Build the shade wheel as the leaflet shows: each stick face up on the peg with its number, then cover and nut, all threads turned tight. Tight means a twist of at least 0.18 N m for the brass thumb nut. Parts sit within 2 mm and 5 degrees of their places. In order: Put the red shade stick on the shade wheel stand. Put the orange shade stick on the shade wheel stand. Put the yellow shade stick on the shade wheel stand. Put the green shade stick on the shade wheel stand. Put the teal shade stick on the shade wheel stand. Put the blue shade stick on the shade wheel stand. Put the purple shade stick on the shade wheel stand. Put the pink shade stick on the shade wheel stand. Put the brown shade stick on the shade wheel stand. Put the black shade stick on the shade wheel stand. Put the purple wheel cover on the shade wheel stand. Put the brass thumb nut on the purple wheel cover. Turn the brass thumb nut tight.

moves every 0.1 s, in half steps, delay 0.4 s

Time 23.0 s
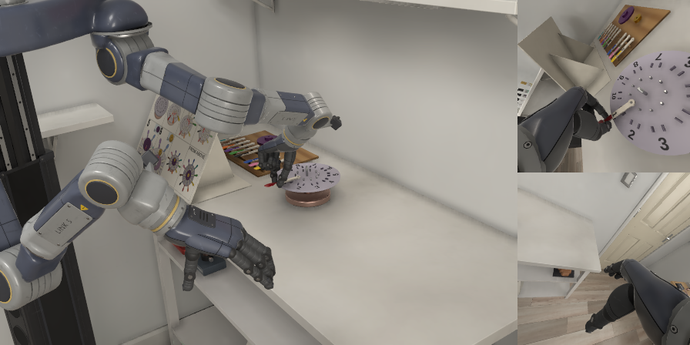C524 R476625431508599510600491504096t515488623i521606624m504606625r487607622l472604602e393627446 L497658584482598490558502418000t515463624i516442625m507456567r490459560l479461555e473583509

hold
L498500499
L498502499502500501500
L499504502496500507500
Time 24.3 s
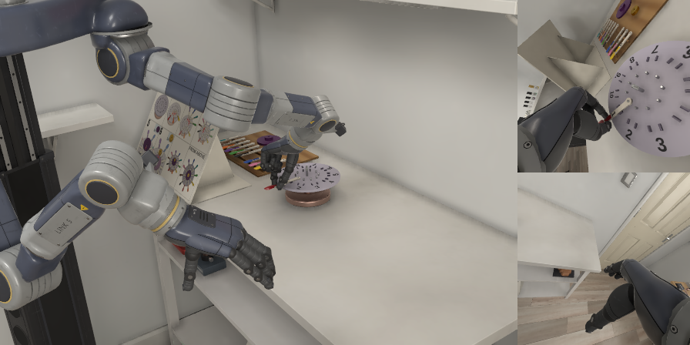C524 R476625431508599510600491504096t515488623i521606624m504606625r487607622l472604602e393627446 L497660584473595485558503418000t515463624i516442625m507456567r490459560l479461555e477584513

Lt500502500i500498500
L497496500t500503500i500497500
L498494499
L498488499t500502500m500500501r500500501l500500501
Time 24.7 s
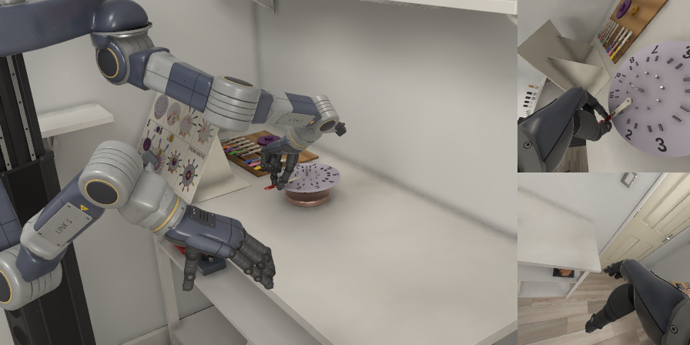C524 R476625431508599510600491504096t515488623i521606624m504606625r487607622l472604602e393627446 L497660584474595485558503418000t515464624i516442626m507456567r490459560l479461555e477584513

L497482503m500500502r500500502l500500502
L498472512504498501500t500501500m500499504r500500504l500500503
L501462524509496505500r500500504l500500503
L502454544515492510500m500500502r500500502
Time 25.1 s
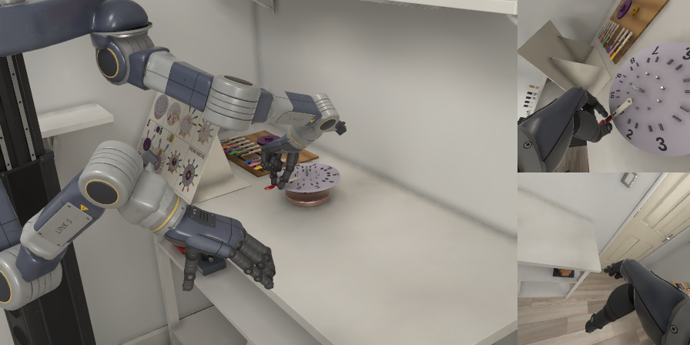C524 R476625431508599510600491504096t515488623i521606624m504606625r487607622l472604602e393627446 L497659584474595485558503418004t515467624i516439626m507456567r490459560l479461555e477583513

L505448562521490515500m500500502r500500502
L506446576523488519500l500500501
L504446585523488519500m500500502
L502450591523492519500r500500501
